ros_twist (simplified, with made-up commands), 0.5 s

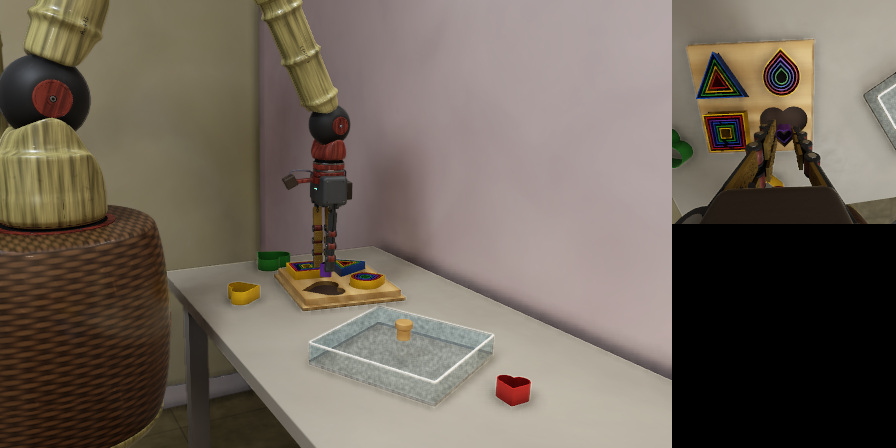R 549 30 84, 0 0 -100, -20 -98 0, 24. Base. Camera -90 -1054 446, 51 83 -22, 86 -52 2

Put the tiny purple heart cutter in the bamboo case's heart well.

twist: {linear: {x: -0.003, y: 0.003, z: -0.054}, angular: {x: 0.00, y: 0.00, z: 0.02}}
gripper: {position: 0.021}
cmd_vel: {linear: {x: 0.000, y: 0.000}, angular: {z: 0.000}}
